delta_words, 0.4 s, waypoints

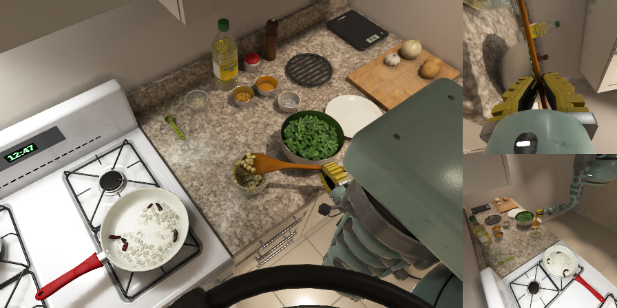R 254 830 481, -43 -3 90, 9 -100 1, 6. Camera 935, -2 84 55, 100 2 0

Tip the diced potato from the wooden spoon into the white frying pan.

R left 1 up 1 tipaway 0 close 5
